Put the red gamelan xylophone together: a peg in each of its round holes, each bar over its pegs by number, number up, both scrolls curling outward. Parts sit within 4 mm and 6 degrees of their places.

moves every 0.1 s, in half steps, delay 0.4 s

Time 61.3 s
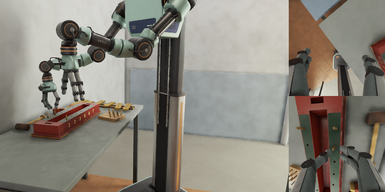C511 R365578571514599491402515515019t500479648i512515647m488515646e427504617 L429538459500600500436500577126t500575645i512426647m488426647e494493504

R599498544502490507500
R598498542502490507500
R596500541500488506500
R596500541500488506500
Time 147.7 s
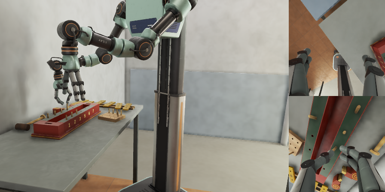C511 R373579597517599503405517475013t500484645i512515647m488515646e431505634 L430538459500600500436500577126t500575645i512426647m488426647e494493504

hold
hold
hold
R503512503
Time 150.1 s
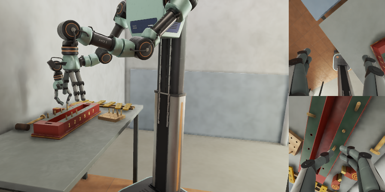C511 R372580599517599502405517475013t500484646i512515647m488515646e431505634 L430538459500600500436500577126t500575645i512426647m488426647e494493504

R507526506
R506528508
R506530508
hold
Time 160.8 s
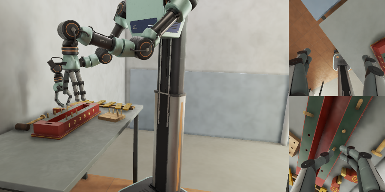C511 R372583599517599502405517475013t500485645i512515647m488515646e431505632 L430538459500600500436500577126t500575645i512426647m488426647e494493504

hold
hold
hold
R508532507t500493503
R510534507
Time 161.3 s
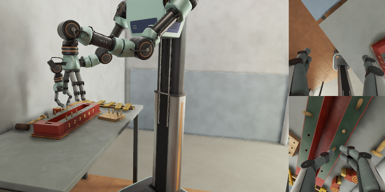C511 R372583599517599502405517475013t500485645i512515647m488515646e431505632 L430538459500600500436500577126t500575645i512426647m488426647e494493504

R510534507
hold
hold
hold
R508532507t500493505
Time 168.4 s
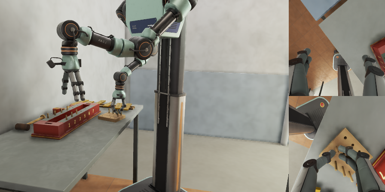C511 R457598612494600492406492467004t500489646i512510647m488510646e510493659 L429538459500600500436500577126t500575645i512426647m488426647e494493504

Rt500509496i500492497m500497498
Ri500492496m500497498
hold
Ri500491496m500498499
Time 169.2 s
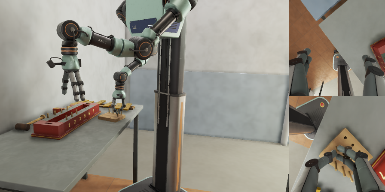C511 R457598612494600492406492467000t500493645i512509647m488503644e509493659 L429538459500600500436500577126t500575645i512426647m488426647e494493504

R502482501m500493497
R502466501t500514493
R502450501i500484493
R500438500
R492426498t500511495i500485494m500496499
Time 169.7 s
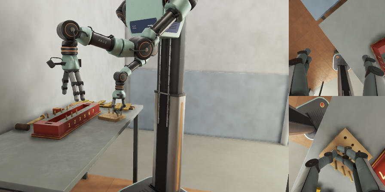C511 R457596612494600492406492467000t500493644i512509647m488501644e510493659 L429538459500600500436500577126t500575645i512426647m488426647e494493504

R479418494t500506497i500489495m500500501
R455426489t500505498i500490496
R432440482t500507497i500488495m500499499
R413462478t500510496i500487495m500497498
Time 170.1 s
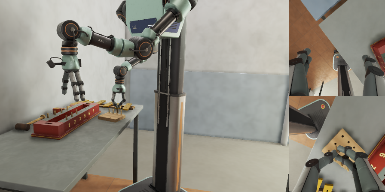C511 R456584612494600492406492467000t500494645i512509647m488501644e512488663 L430538459500600500436500577126t500575645i512426647m488426647e494493504

R401474475t500506497i500491496m500500499
R399488474t500505498
R402494473
R402496473
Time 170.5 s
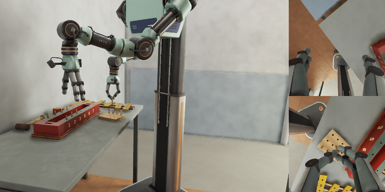C511 R443571608494600492406492467000t500493645i512509647m488502644e497491670 L430538459500600500436500577126t500575645i512426647m488426647e494493504

R402498473
R409504475
R417510477
R435522481
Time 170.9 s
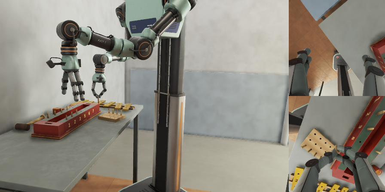C511 R420569602495600492406492467000t500492645i512509647m488503644e472499669 L429538459500600500436500577126t500575645i512426647m488426647e494493504

R454530486
R479528494
R496520501
R503514503
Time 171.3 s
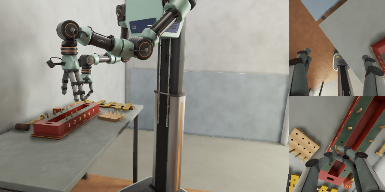C511 R402572598495600492406493467000t500492645i512509647m488503644e460504660 L429538459500600500436500577126t500575645i512426647m488426647e494493504

R501510502
R501508502
R501506502
hold
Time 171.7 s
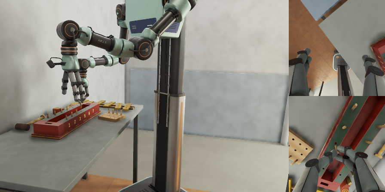C511 R399577597494600492406492467000t500492645i512509647m488503644e459506656 L429538459500600500436500577126t500575645i512426647m488426647e494493504

R502500501
hold
hold
hold
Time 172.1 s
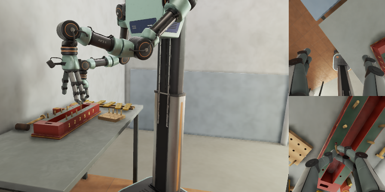C511 R399579597494600492406492467000t500492645i512509647m488503644e459506656 L429538459500600500436500577126t500575645i512426647m488426647e494493504

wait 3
R503502497499500502500
R506506493498500506500
R508508494
R506506495499500504500
R503506497
R502506501
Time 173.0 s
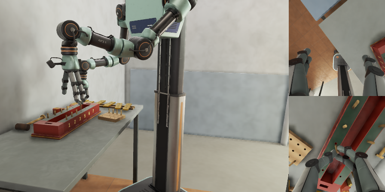C511 R399580597493599492406491467000t500492645i512509647m488503644e461507655 L429538459500600500436500577126t500575645i512426647m488426647e494493504

R502506501
R504508501
Rt500507497i500489495m500498499
R503506503t500508497i500487495m500497499
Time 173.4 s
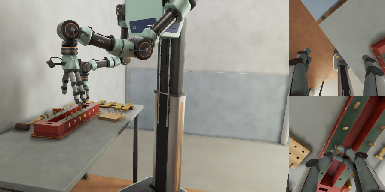C511 R400581596491599491406489467000t500492645i512509647m488503644e462508654 L429538459500600500436500577126t500575645i512426647m488426647e494493504

Rt500509496i500486494m500496499
Rt500511495i500485493m500495498
R501504502t500509496i500488495m500496498
R502502501t500503499i500496499m500499500
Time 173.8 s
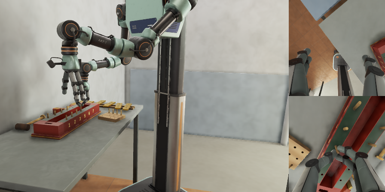C511 R400582596491599491406488467000t500493645i512509647m488502644e462508654 L430538459500600500436500577126t500575645i512426647m488426647e494493504

R502498501t500499500i500501500m500502500
Rt500497500i500502500m500503500
R502500501t500496500i500503500m500504500
Rt500496500i500504500m500505500
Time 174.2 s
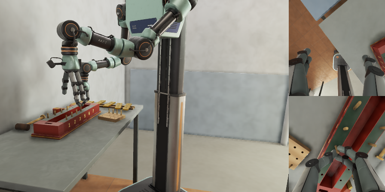C511 R400582596491599491406488467000t500493645i512509647m488501644e462508654 L430538459500600500436500577126t500575645i512426647m488426647e494493504

Rt500494500i500505499m500508501
R504494501i500503500m500508502
R502490501i500501500m500507502
R502476501502498494500
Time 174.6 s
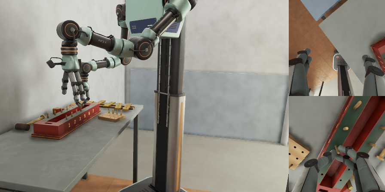C511 R400582596491599491406489468001t500490645i512512647m488505644e462508654 L429538459500600500436500577126t500575645i512426647m488426647e494493504

R500466500504498487500t500499501
R493470496506500481500
R486482492509500478500
R481492486509498476500
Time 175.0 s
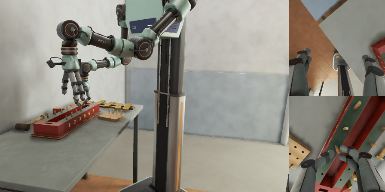C511 R400581596491599491406489467012t500485645i512515647m488513646e461507655 L429538459500600500436500577126t500575645i512426647m488426647e494493504

R484500485509498478500
R491504489505498483500
R497506495503500490500
R502508499501500496500
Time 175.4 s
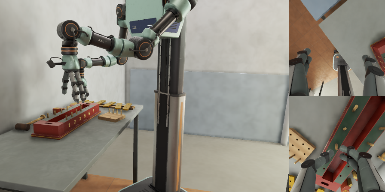C511 R398576595506600496406504466014t500484646i512515647m488514646e452509649 L429538460500600500436500577126t500575645i512426647m488426647e494493504

R504508501
R503510503
R501512502502500501500
R503514505
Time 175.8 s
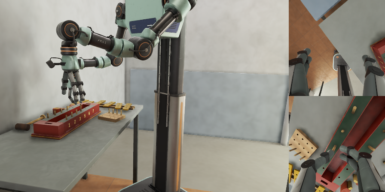C511 R396577593517599500407516466014t500484646i512515647m488514646e448510642 L429538459500600500436500577126t500575645i512426647m488426647e494493504

R503518505
R505522506
R501518502t500499501
Rt500499500
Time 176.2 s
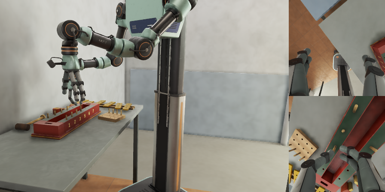C511 R396579593517598500407516466012t500485645i512515647m488514646e448510641 L430538459500600500436500577126t500575645i512426647m488426647e494493504

hold
hold
Rt500501500
R502498501
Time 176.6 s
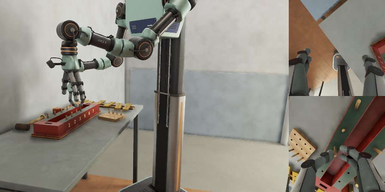C511 R396583594518598501407517466014t500483646i512515647m488514646e449510641 L429538459500600500436500577126t500575645i512426647m488426647e494493504

R501504498
R501506496
R501504496t500501499
hold
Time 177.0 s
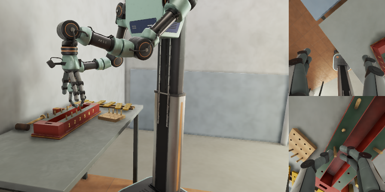C511 R396583594517598501407516466014t500483646i512515647m488514646e449510641 L429538459500600500436500577126t500575645i512426647m488426647e494493504

Rt500502499
hold
hold
R502500501
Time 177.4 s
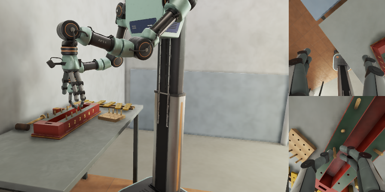C511 R396584593517598501407516466015t500483646i512515647m488514646e449511640 L429538459500600500436500577126t500575645i512426647m488426647e494493504

R502502501
R502502501
hold
Rt500502500
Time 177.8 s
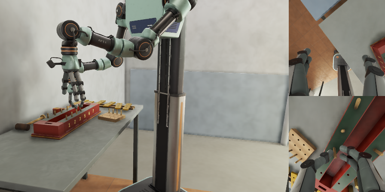C511 R396584593517599501407516466014t500483646i512515647m488514646e449511640 L429538459500600500436500577126t500575645i512426647m488426647e494493504

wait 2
R502502501
Rt500503499
R502502501
hold
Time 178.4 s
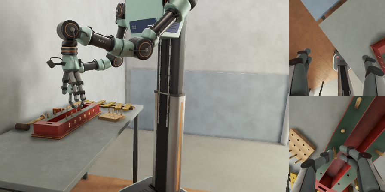C511 R396585593517598501407516466014t500483646i512515647m488514646e449511639 L429538459500600500436500577126t500575645i512426647m488426647e494493504

Rt500502499
hold
hold
hold
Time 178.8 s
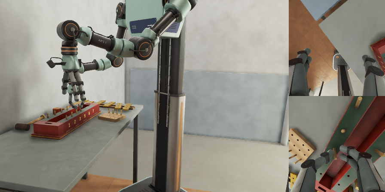C511 R396585593517598501407516466013t500484646i512515647m488514646e449511639 L430538459500600500436500577126t500575645i512426647m488426647e494493504

R502496499
R502492499
R502488499
R502480501
R504474501
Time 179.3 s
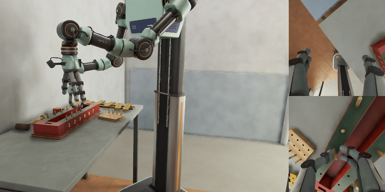C511 R396585593517599501407516466013t500484645i512515647m488514646e449511639 L429538459500600500436500577126t500575645i512426647m488426647e494493504

R504472501t500499501
R504470501
R502470501
R502472501t500499500
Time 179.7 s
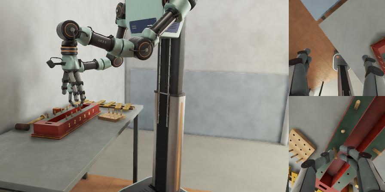C511 R396582593517599501407516466012t500486645i512515647m488514646e449510641 L429538459500600500436500577126t500575645i512426647m488426647e494493504

R505480504496500507500
R510488507494500515500
R515494513491502522500
R516496515490502526500
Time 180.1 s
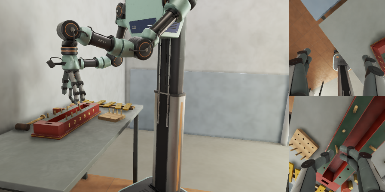C511 R396576593517599501407516466013t500484646i512515647m488514646e448510643 L429538459500600500436500577126t500575645i512426647m488426647e494493504

R517496513491502522500
R512496508495502517500
R507498504497500510500
hold
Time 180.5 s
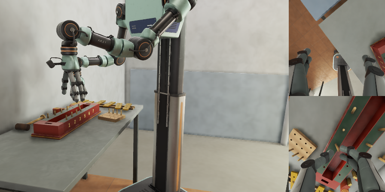C511 R398574595503600495406501466014t500484646i512515647m488514646e455507653 L429538459500600500436500577126t500575645i512426647m488426647e494493504

hold
hold
hold
hold
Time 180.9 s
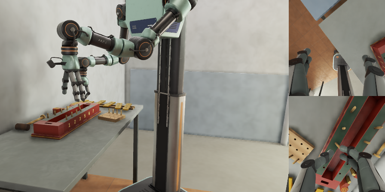C511 R399574596495600492406492467014t500484646i512515647m488514646e458506657 L429538459500600500436500577126t500575645i512426647m488426647e494493504

hold
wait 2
R492500498
R482500497
R476500495
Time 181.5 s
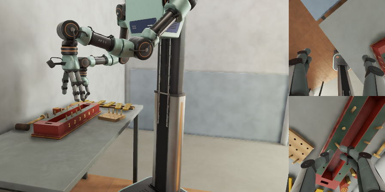C511 R399574596495600492406492467014t500484646i512515647m488514646e458506657 L429538459500600500436500577126t500575645i512426647m488426647e494493504

R476500497
R476500497
R478500496
R478500496
